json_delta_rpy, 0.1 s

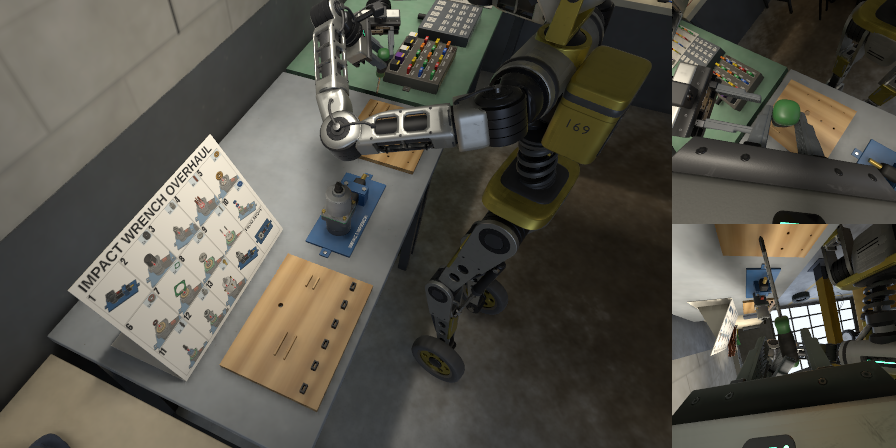R 471 -15 240, -58 70 -42, -77 -64 0, 45. L 431 46 273, -28 -66 -70, -59 69 -42, 31. Base. Camera -132 927 911, 39 -48 -79, -78 -63 0

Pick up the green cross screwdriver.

{"left": {"grip": 0.00}, "base": {"forward": -5.8, "left": -0.2, "turn_left": 2.9}}
